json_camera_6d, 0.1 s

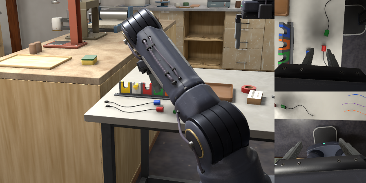R 347 -133 993, 2 95 31, 99 3 -15, 110. L 79 -15 1275, 34 92 19, -29 29 -91, 38. Camera 476, -1 -95 -31
{"right": {"position": [0.347, -0.133, 0.993], "rotation": [0.154, -0.311, 0.938, 0.988, 0.033, -0.151], "gripper": 0.110}, "left": {"position": [0.079, -0.015, 1.275], "rotation": [0.893, -0.258, -0.367, -0.290, 0.293, -0.911], "gripper": 0.038}}

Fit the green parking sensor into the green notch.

{"right": {"position": [0.347, -0.133, 0.993], "rotation": [0.154, -0.312, 0.938, 0.988, 0.034, -0.151], "gripper": 0.110}, "left": {"position": [0.097, 0.005, 1.265], "rotation": [0.836, -0.249, -0.489, -0.420, 0.284, -0.862], "gripper": 0.038}}
